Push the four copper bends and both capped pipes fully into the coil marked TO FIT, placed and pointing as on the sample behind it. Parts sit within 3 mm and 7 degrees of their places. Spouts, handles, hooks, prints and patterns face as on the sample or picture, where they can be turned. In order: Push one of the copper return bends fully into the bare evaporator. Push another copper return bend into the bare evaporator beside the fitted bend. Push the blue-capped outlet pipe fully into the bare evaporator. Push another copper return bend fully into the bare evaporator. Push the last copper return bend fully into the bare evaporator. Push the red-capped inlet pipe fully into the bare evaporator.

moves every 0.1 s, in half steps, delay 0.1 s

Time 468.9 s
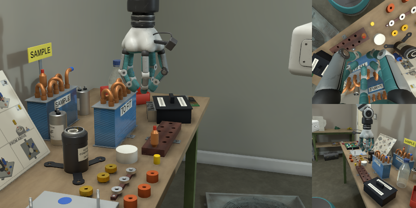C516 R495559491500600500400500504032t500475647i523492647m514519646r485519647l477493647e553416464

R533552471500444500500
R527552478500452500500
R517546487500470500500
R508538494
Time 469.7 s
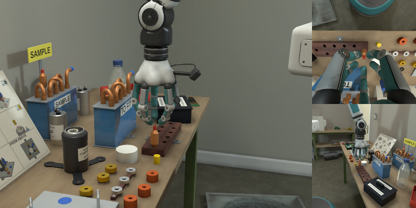C516 R502574485500600500407500464032t500475647i523492647m514519646r485519647l477493647e547422466

hold
hold
hold
R502516501
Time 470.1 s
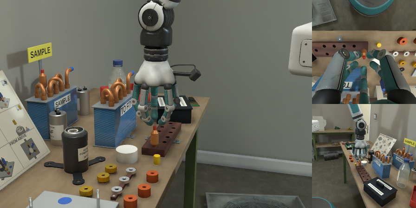C516 R502574485500600500407500464032t500475647i523492647m514519646r485519647l477493647e547422466

R502532501
R502538501
R502536501
R504528499
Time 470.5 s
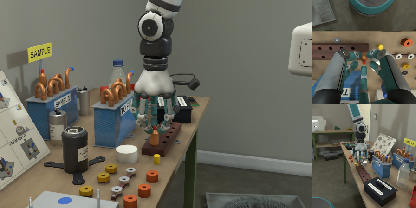C516 R501582485500600500407500464032t500475647i523492647m514519646r485519647l477493647e542428467

R502518501
R502508501
hold
hold
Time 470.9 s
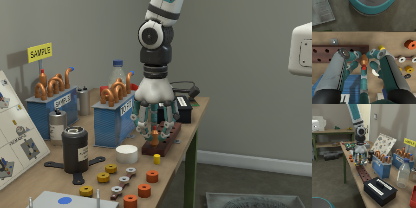C516 R502585485500600500407500464032t500475647i523492647m514519646r485519647l477493647e541430468

Rt500502500i498501500m500499501r501499500l502500500
Rt500506500i495502500m498497501r503496500l505501500
Ri495502500m497496500
Rt500506500i495502500m496495500r503496500l505502500
Rt500506500i494502500m496495500r504496500l505502500
